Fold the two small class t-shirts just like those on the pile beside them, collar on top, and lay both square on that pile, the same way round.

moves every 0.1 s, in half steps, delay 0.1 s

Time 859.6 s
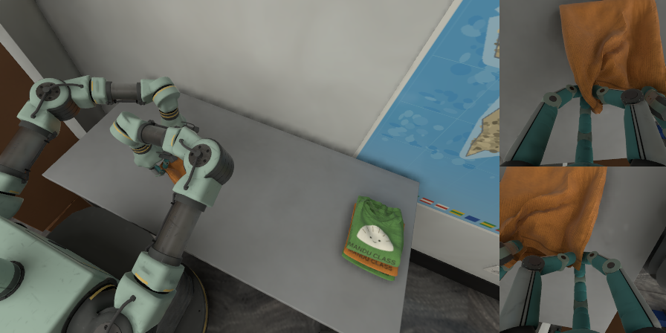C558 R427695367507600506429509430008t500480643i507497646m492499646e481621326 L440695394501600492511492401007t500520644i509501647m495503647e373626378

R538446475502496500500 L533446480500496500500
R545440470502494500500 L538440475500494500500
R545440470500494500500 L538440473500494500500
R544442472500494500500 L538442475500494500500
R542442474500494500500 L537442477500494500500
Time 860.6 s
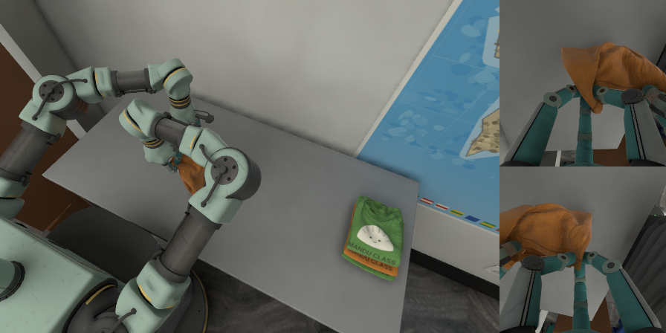C558 R445673357506600506434509425008t500480643i507497646m492499646e495608311 L455673386501600491519491402007t500520644i509501647m495503647e386615369

R522456474502470502500 L489456484502470502500
R517460475500466502500 L481460482502468502500
R517460475500466502500 L479458482502466502500
R519460475500466502500 L480460480500464502500
R519460477501466504500 L480460480499464504500
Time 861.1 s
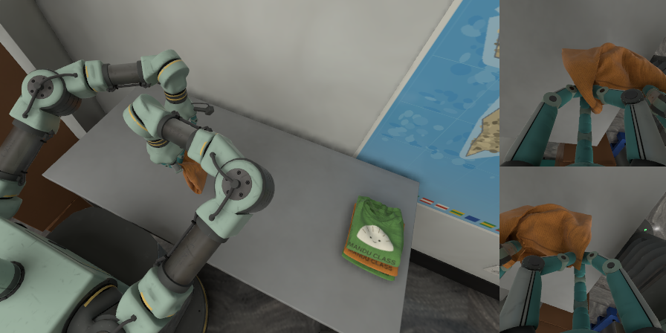C558 R450664352503600508452509413008t500480643i507497646m492499646e501603303 L453664383502600493539493408007t500520644i509501647m495503647e385610366

R518460479499466504500 L482460478499466504500
R518460479499466504500m532487475 L482460478499466504500
R518460479500466502500t500514493 L480460476499466504500
R516466481499466504500 L476466477499466504500
R511476484499466504500 L474476478499466506500
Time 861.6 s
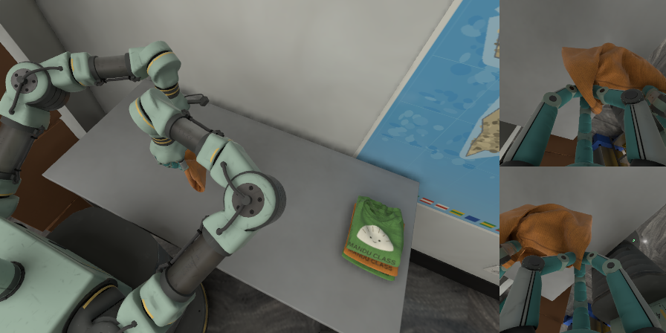C558 R454656347498600508475508403008t500481643i507497646m492499646e506601295 L450656378501600492562494422007t500520644i509501647m495503647e382604365

R507484487499466506500 L470484478499466506500
R504488489499466506500 L470488478499466506500
R504488489499466506500 L468488477499466506500
R504488489499466506500 L468490475497466505500
R504488491497468505500 L469490473497466505500
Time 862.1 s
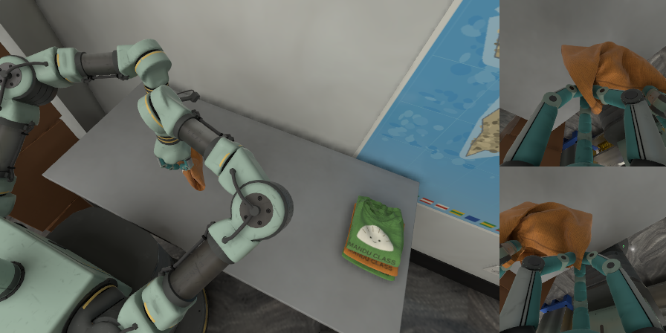C558 R456653345492599506500506400007t500481643i507497646m492499646e509601291 L444653374498600492579496439007t500520644i509501647m496503647e376600365

R504490491497468505500 L471488472497468505500
R502490492497466505500 L471488474497468505500
R502490492497466505500 L471488474497466505500
R501488494497466505500 L471490472495466505500
R501488494495466505500 L471490472495466505500
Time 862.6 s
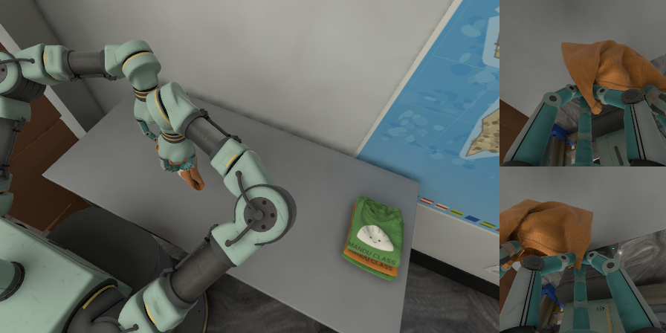C558 R457651343487599501524504403007t500481643i507497646m493498646e510602290 L438651368497599489592498461007t500520644i509501647m496503647e371598366

R501488494495466505500 L473490470495466505500
R501488496495466503500 L473488470495466505500
R499488496495468503500 L474488468495466505500
R498488498495468503500 L474488468495466505500
R496490497495466503500 L476488467495466505500
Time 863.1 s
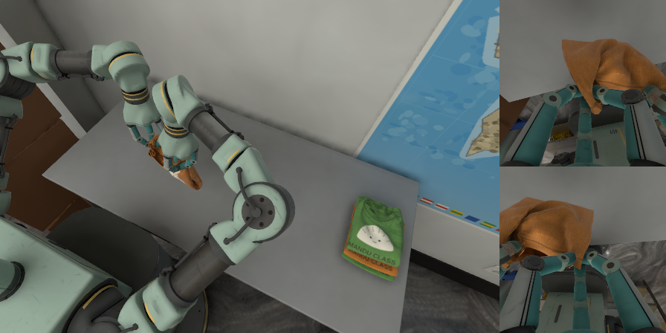C558 R457649342484599494547502412007t500481643i507497646m493498646e510602291 L433650362497599484599501485007t500520644i509501647m496503647e365597366

R496490499495466503500 L476488469495466503500
R496490499495466503500 L478490467495468503500
R496488499495468503500i468489475 L476490467493468503500
R494490499495474503500 L483492474495474503500
L489494484
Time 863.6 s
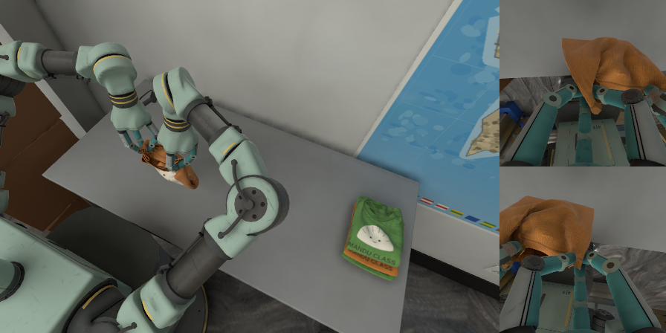C558 R457648342484598486567501426007t500481643i507496646m493498646e507600293 L429648355498598480600503509007t500520644i509501647m496503647e360596367

hold
hold
hold
hold
R498498498
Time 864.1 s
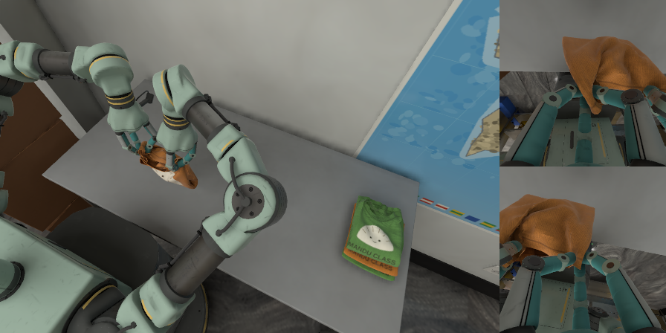C558 R457647342484597485570500429007t500481643i507496646m493498646e506600294 L428647354499598479599504513007t500520644i509501647m496503647e359596367

R496498497 L496498499
hold
hold
hold
hold
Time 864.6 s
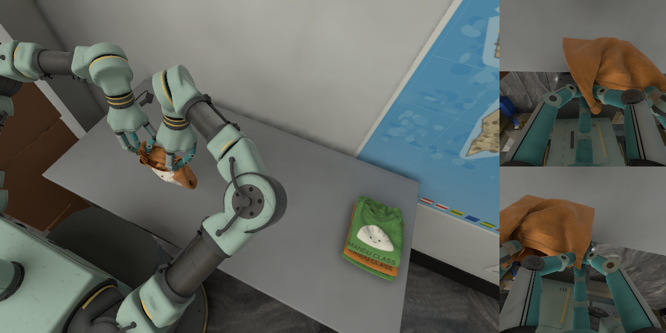C558 R457647342484597485570500429007t500481643i507496646m493498646e506600294 L428647354499598479599504513007t500520644i509501647m496503647e358596367

hold
hold
hold
hold
B500498500
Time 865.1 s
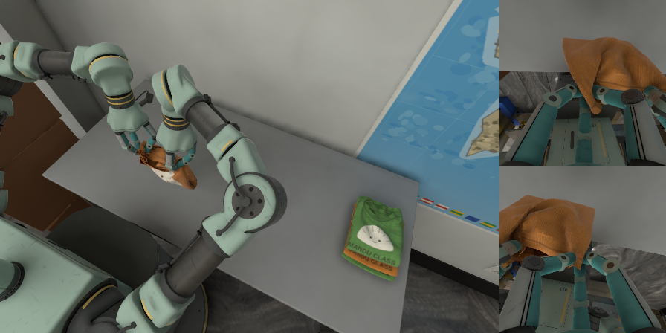C558 R457647342484597485570500429007t500481643i507496646m493498646e506600294 L428647354499598479599504513007t500520644i509501647m496503647e358596367

B500492500
B500485500
B501478500
B501471500
B501464500
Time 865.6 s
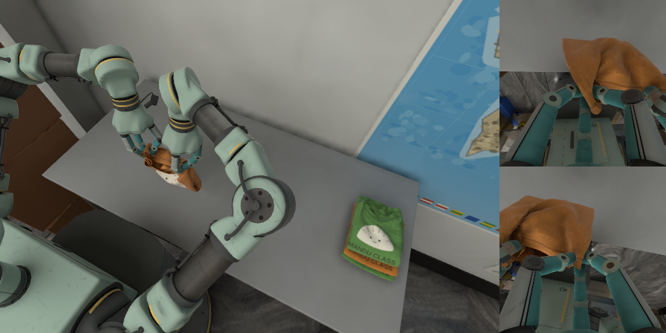C558 R462647340484597484570500429007t500481643i507496646m493498646e511600292 L433647352499598479599504513007t500520644i509501647m496503647e363596365

B500457500
B501452500
B501446500
B501442501
B501437501
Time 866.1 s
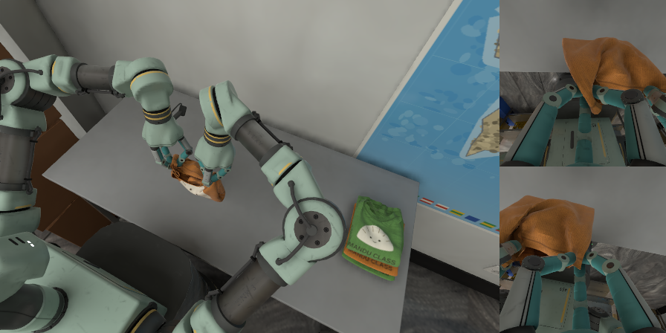C558 R483647330484597484570500429007t500481643i507496646m493498646e530600283 L454647342499598479599504513007t500520644i509501647m496503647e383596356

B502433500
B502429500
B501426500
B501424500
B501422500
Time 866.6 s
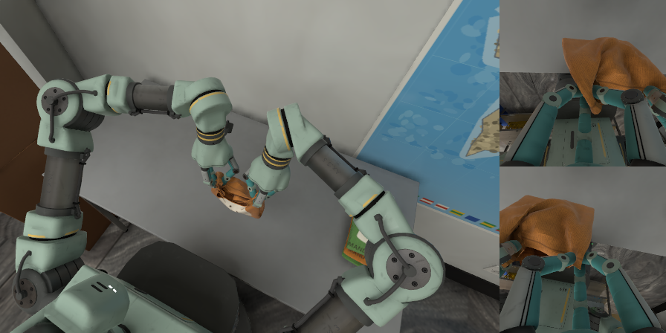C558 R515647316484597484570500429007t500481643i507496646m493498646e561600270 L486647328499598479599504513007t500520644i509501647m496503647e413596343

B502422500
B502421501
B502422500
B501423500
B501425500
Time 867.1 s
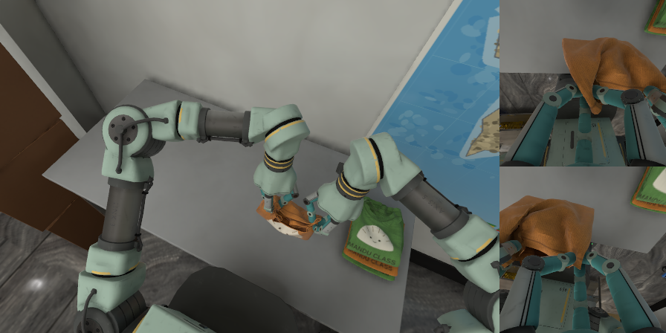C558 R551647300484597484570500429007t500481643i507496646m493498646e597600254 L522647312499598479599504513007t500520644i509501647m496503647e449596327

B501427500
B502430500
B501434500
B501438501
B501443500
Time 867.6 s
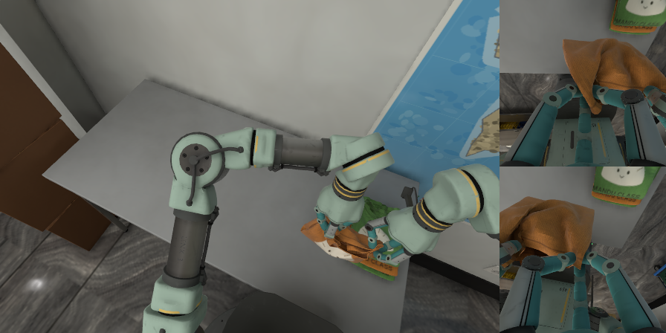C558 R583647286484597485570501429007t500481643i507496646m493498646e629600239 L554647298499598479599504513007t500520644i509501647m496503647e481596312

B501448500
B501454500
B501460501
B501466500
B500473500
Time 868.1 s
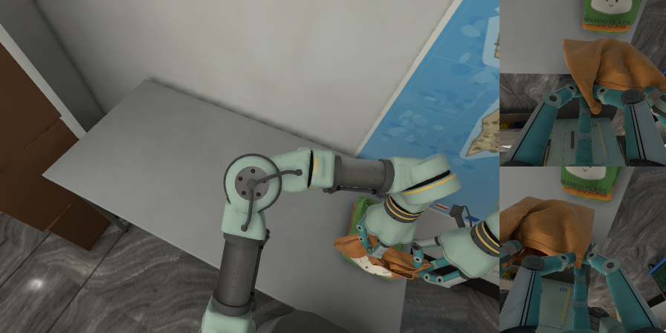C558 R605647276484597485570501429007t500481643i507496646m493498646e652600230 L576647288499598479599504513007t500520644i509501647m496503647e504596302

B500480500
B500487500
hold
hold
hold
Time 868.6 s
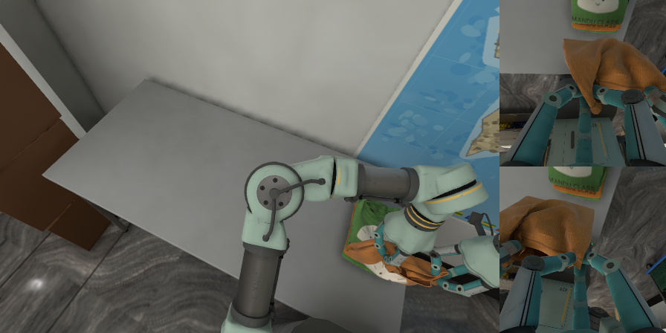C558 R611647273484597485570501429007t500481643i507496646m493498646e661600226 L583647285499598479599504513007t500520644i509501647m496503647e513596298

hold
hold
hold
hold
hold
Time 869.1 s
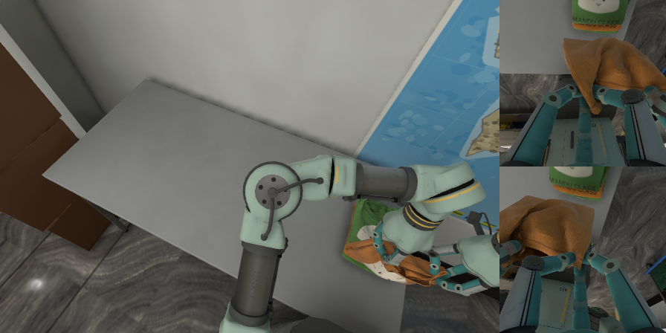C558 R611647273484597484570500429007t500481643i507496646m493498646e661600226 L582647285499598479599504513007t500520644i509501647m496503647e513596298

R499510496490500500500 L498514498490500500500
R499522494480500500500 L499532496478500500500
R500534492469502500500 L501546494469500500500
R501538494467502502500 L504550493467500502500
R502538492467502502500 L502548492467502502500
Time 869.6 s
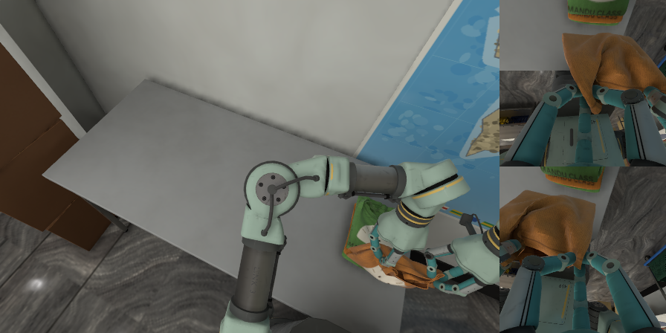C558 R611651272484595473570492429007t500481643i507496646m493498646e660601228 L582653285499595467599506513006t500520644i509501647m496503647e513601302

R502536492469502502500 L502546490467502502500
R503532496475502503500 L503540496473502503500
R503528505479502504500 L504534503479502504500
R504526509485500505500 L504528509485502505500
R505524513487500505500 L505524513487502504500
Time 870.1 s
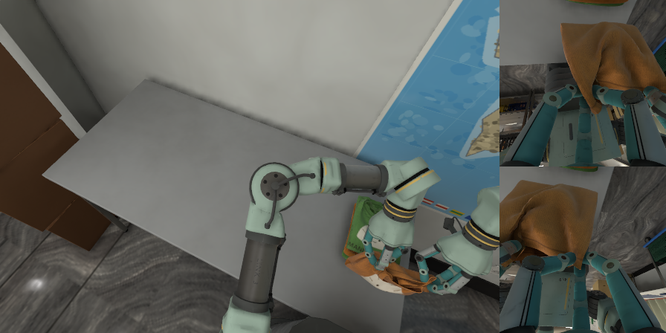C558 R612659272481587455569479431007t500481643i507497646m493498646e657606235 L583662284496586449599510509006t500520644i509501647m497503647e515613307

R508518522 L510518522491500502500
R512510531 L512510531
R515506538 L515506538500498502500
R516502540500498500500 L515504538
R516504540 L517504538502498500500
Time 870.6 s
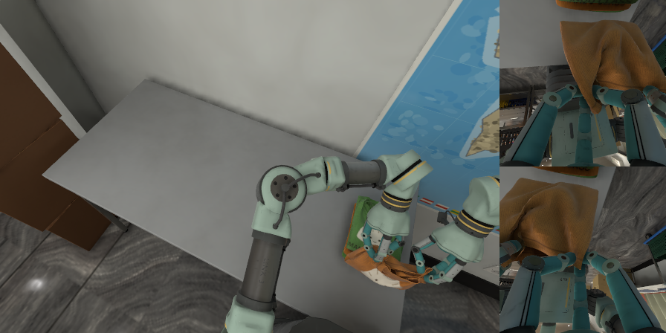C558 R615662278479585451570478432007t500481643i507497646m493498646e654609240 L586665290495583445599513509006t500520644i509501647m497503647e519617308

R518504540 L517502538
R516506540502498500500 L514504540
R516506540 L515506538502498500500
R516508540502496498500 L515508536502496500500
R515508538502496498500 L515508536
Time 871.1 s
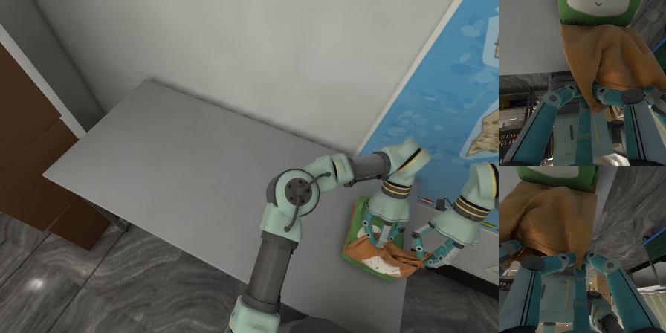C558 R618664287479585451571478433007t500481643i507497646m493498646e647610246 L589667299495583445599513510006t500520644i509501647m497503647e525618307

R515508538 L515506536502496498500
R515508538504498499500 L513506535
R515510536504496499500 L514508533506496499500
R516512534509496498500 L514512533508496500500
R514514531509496498500 L514514531511496498500
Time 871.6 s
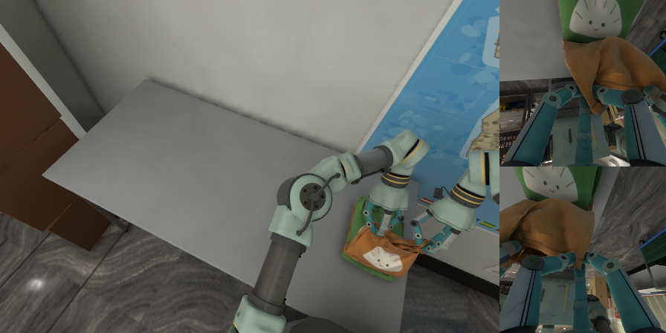C558 R622666296481586452572479434007t500481643i507497646m493498646e639612252 L593669307497584447598512513006t500520644i509501647m497503647e532619305

R514516531511496498500 L512514531511496498500
R514516531511496498500 L513514529511496498500
R513514529511496498500 L511512529511496498500
R508510520 L509506518
L502502509
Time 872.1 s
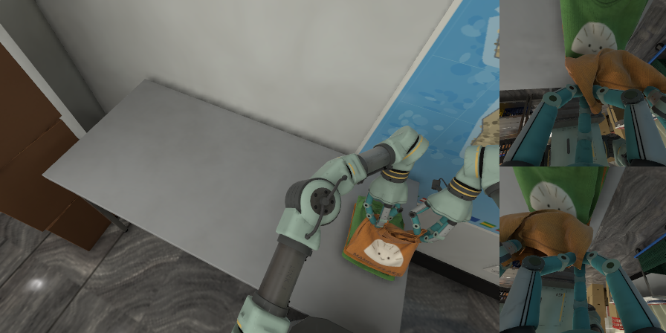C558 R626669304484589458574483435007t500481643i507497646m493498646e633617257 L596672314499588453598510516006t500520644i509501647m497503647e536621304

hold
hold
L497498495
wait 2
R498500491
R498500489
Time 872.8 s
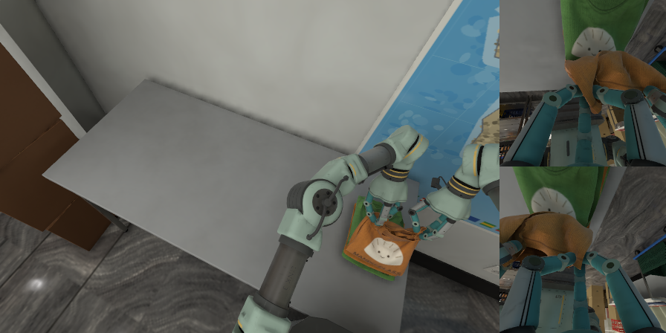C558 R626670305484590458574483435007t500481643i507497646m493498646e632618258 L597672315499588453598509517006t500520644i509501647m497503647e537622304

hold
hold
hold
R501508504504500499500 L501508506504498499500
R505518517508498500500 L503516517508498500500
R509526526513496498500 L507524526513496498500
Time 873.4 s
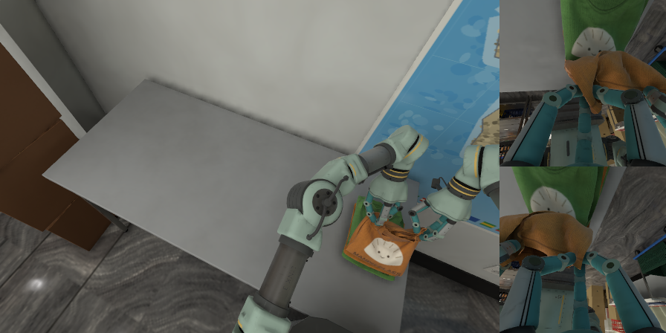C558 R626670305484590459574483435007t500481643i507497646m493498646e633618258 L597673315500589454598509517006t500520644i509501647m497503647e537622304

R511530529513496498500 L511524529513496498500
R513528527515496497500 L511524529515496497500
R511528527515496497500 L511524527515498499500
R511526525515498497500 L509524524515498499500
R512528523515498499500 L510524522515498499500
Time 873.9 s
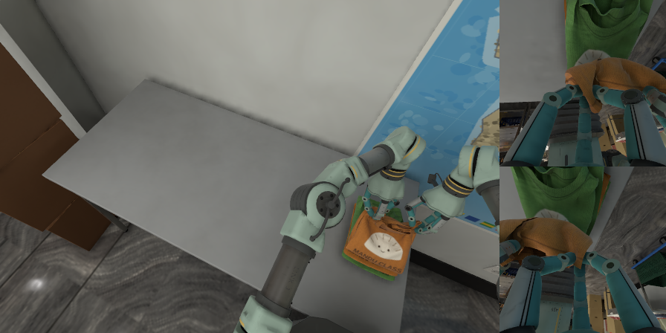C558 R629676312486593467576488435007t500481643i507497646m493498646e630624261 L599678322502593462598506520006t500520644i509501647m497503647e540624303

R512530521515498499500 L508524522515496497500
R510528520515498499500 L508524522515498497500
R511528518515498499500 L508524522515498499500
R509528518516498499500 L508524520515498499500
R511526516516498499500 L506524520515498499500
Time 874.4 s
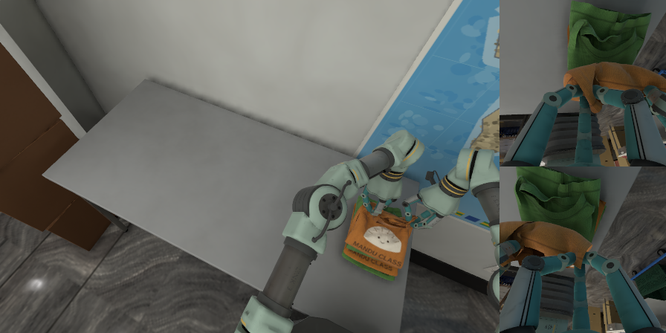C558 R631683318487596476576494436007t500481643i507496646m493498646e631628262 L601684328503596472598503522006t500520644i509501647m497503647e542627303

R509526516515498499500 L507522518515498499500
R509526516513500498500 L505522517515498499500
R507526514513500498500 L505520517514498501500
R505518507 L504514511
R502508500 L501506504
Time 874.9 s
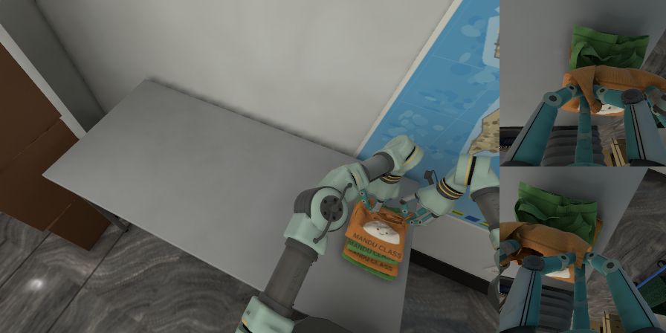C558 R634689323488598486577500436007t500481643i507496646m493498646e634631261 L603689333504598482597501523006t500520644i509501647m497503647e542629303

R501500496
hold
hold
hold
hold
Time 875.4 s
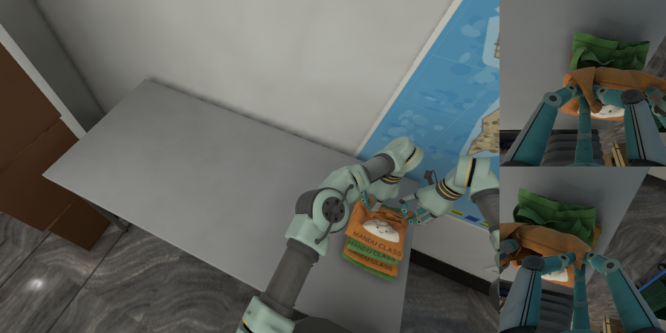C558 R634690324488599488577501436007t500481643i507496646m493498646e635631261 L604691334504599484597500523006t500520644i509501647m497503647e543630303

hold
L495498493
hold
hold
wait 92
R495482487496500501500 L494482491496502499500
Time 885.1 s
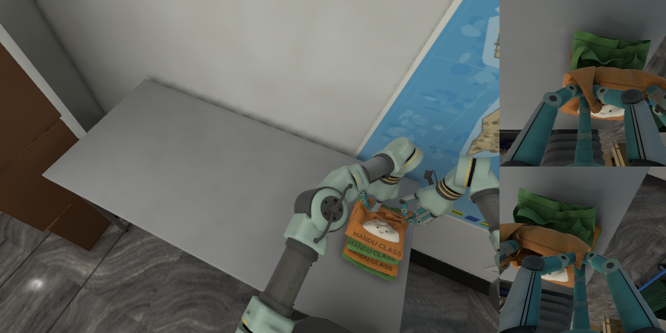C558 R635690324488599488577501436007t500481643i507496646m493498646e635631261 L604691334504599484597500523006t500520644i509501647m497503647e543630303

R490466480492500500500 L491468484492502498500
R487452473490500500500 L488456479488502498500
R484450470488500498500 L487454475488502498500
R484450468488500498500 L487456473488502500500
R484452468488502500500 L487456473488502500500
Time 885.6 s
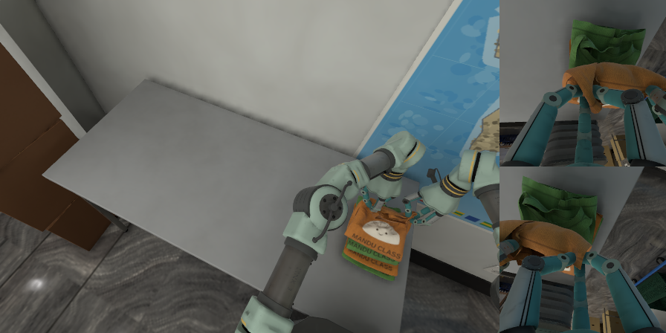C558 R633683321488598482577497436007t500481643i507496646m493498646e633628261 L602684331504597477598501522006t500520644i509501647m497503647e542627303

R484452466488502500500 L487458471488502500500
R483454464488502500500 L486458469488502500500
R483452462488502498500 L484458466488502500500
R483452462488502498500 L484456466488502498500
R484452460488502498500 L484456466488502498500
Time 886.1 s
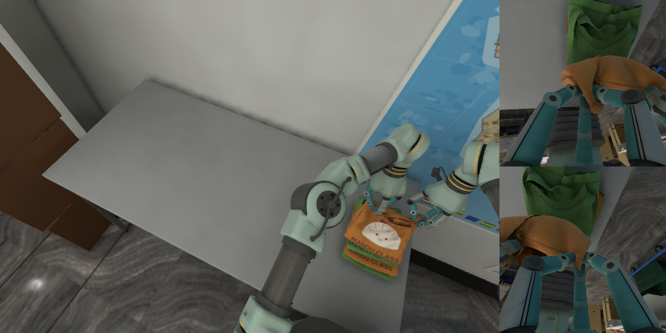C558 R630673315489596473576491435007t500481643i507496646m493498646e630622260 L600675325504595469598502520006t500520644i509501647m497503647e539622303

R483454462488502500500 L484456466488502498500
R483452462488504500500 L484456468488504500500
R484454460488504500500 L484458466488504500500
R480458455490504498500 L485464462488504500500
R479464451490504498500 L482468458490504498500
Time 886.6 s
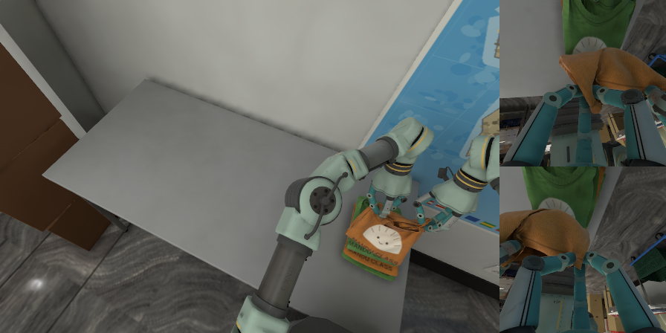C558 R627663308489593465574484435007t500481643i507496646m493498646e629615258 L597666318504592461598503518006t500520644i509501647m497503647e535618303

R480466449490504500500 L480472455490504498500
R480468449490504500500 L480472455490504500500
R480468449490504500500 L480472455490504500500
R480470449490506500500 L480472455490504500500
R480468449490506500500 L480472455490506498500
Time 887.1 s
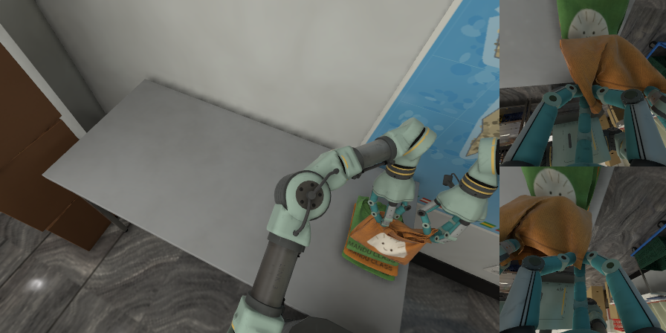C558 R623656298489591459572479434007t500481643i507496646m493498646e633607252 L594661310504589454599503515006t500520644i509501647m497503647e529614304

R480470449492506500500 L480474455490506500500
R478478449492504500500 L480482455492504500500
R480492449492504498500 L481492453492502500500
R480500449 L479502451494502499500
R480502449494502499500 L479506451494504499500
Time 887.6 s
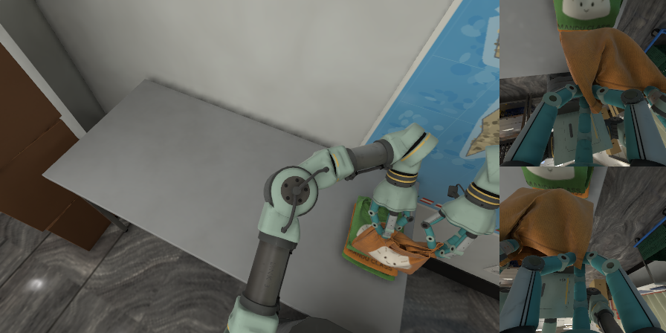C558 R619652288488588454570475433007t500481643i507496646m493498646e638601246 L590657300503586448599504511006t500520644i509501647m497503647e523613305

R478502449494502501500 L479506451494504499500
R478502449494504501500 L481504451494504501500
R480504449494504501500 L481504451492502500500
R479504451494504501500 L481506451494502501500
R482510456494502501500 L482512458494502499500e484508507
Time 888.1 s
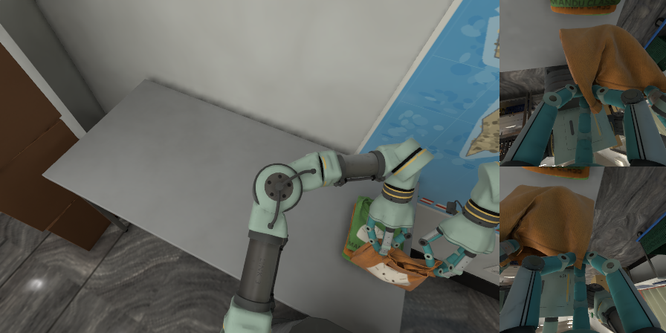C558 R615653278487586451568472432007t500481643i507496646m493498646e646600241 L586658290501583444600504509006t500520644i509501647m497503647e517615307

R485518464 L485518464e486512507
R488524469 L487524471498500500500
R489526471498500502500 L489526471498500502500
R489526471 L489526471
R489526471 L489524473
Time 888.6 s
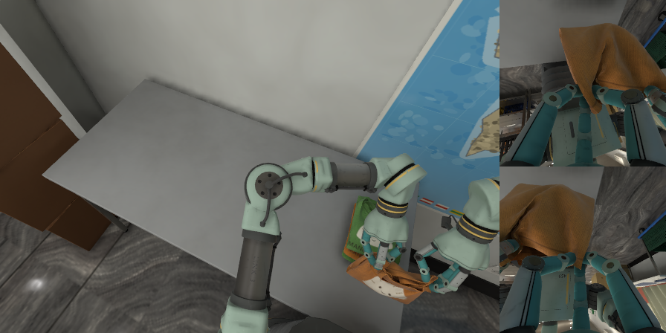C558 R612657271486585448568470433007t500481643i507496646m493498646e652603238 L583663283501582443600504508006t500520644i509501647m497503647e513617309

R492516480 L492516480
R494508489 L494508489
hold
hold
hold
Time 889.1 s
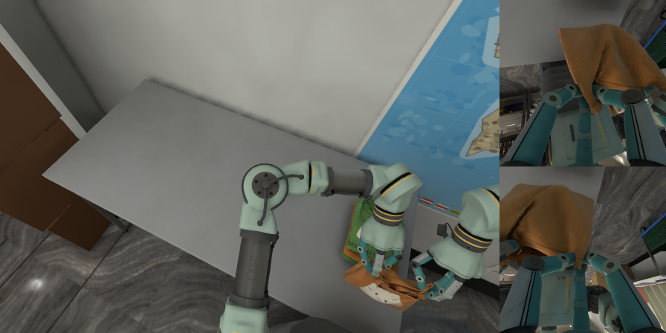C558 R611660268486584448568470433008t500481643i507496646m492498646e655606237 L582666280501582442600505508006t500520644i509501647m497503647e511620310

hold
hold
hold
R500496500 L500498500
hold
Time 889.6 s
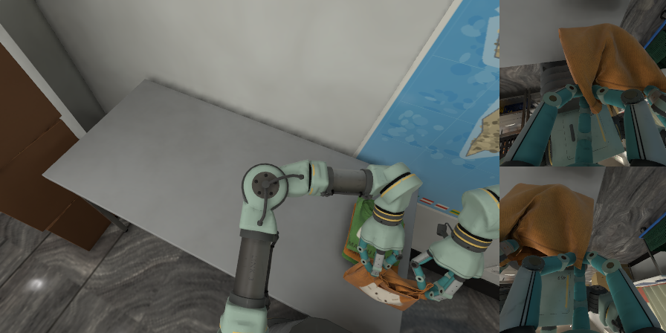C558 R611660268486584448568470433008t500481643i507496646m492498646e655606237 L582666281501582442600505508006t500520644i509501647m497503647e511620310

hold
hold
hold
hold
hold
R500502512 L502500509
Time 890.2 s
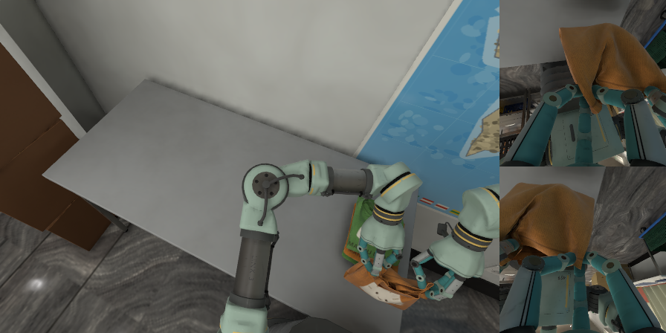C558 R611660268486584448568470433008t500481643i507496646m492498646e654606238 L582666281501582442600505508006t500520644i509501647m497503647e512620310

R503506525 L506502520500498502500
R505508536 L508504530
R507508538502500502500 L509506536502498502500
R507508538 L507506536502500502500
R509508536 L507506536502500502500
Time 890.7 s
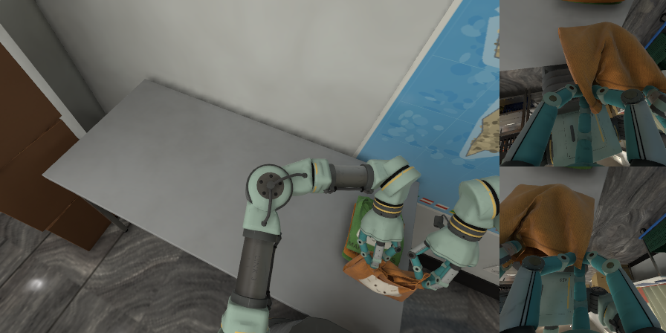C558 R612662275485584448568471433008t500481643i507496646m492498646e651607241 L584667286500582442599506508006t500520644i509501647m497503647e513620310

R511510537502498502500 L509506535502498502500
R515510538 L511508535502496502500
R515510538500496502500 L513510535500494500500
R517510538500494500500 L514510533500494500500
R516510540 L516510534500496500500
